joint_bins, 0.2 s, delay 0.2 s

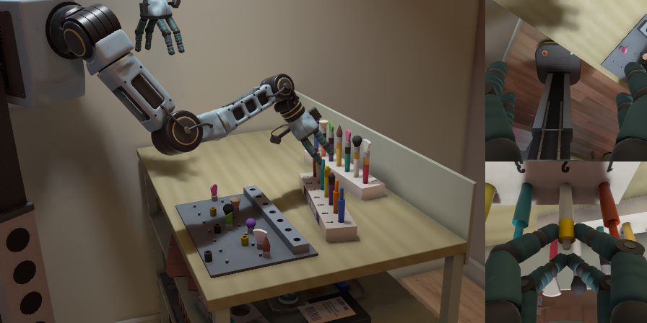R joints 17 25 8 83 2 -77 -54, 550 -506 114, 37 -40 -84, 73 69 0, 10, tips 19 -12 130, 19 13 131, -19 6 130, -19 -5 131. L joints 108 4 -86 83 -73 97 -9, 406 -70 390, 0 0 -100, 0 -100 0, 112, tips 19 66 131, 19 -66 131, -19 -66 131, -19 66 131. Torso joints 792. Base. Camera -635 -1209 610, 72 60 -35, 62 -78 -5

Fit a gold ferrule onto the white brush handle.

128 128 128 128 128 128 128 68 128 122 129 128 132 128 128 135 128 128 120 128 128 128 128 128 128 128 128 255 128 128 128 128 128 128 128 128 128 128 128 128 128 128 128 128
